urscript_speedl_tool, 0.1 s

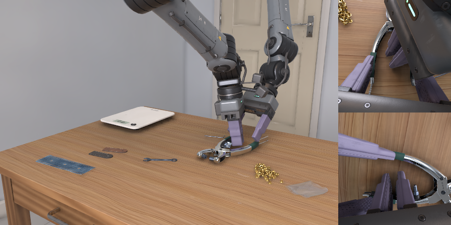R 187 345 948, 17 98 -6, -33 0 -94, 13. L 208 330 968, -49 73 -47, -69 0 72, 72. Base. Camera 366, 0 27 96, 100 1 0

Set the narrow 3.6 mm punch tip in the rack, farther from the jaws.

speedl(in_tool([0.002, 0.001, -0.021, 0.00, 0.00, 0.00]), a=5) # right
rq_move(219) # right
speedl(in_tool([0.000, 0.000, 0.000, 0.00, 0.00, 0.00]), a=5) # left
rq_move(60) # left
set_base([0.000, 0.000, 0.00])
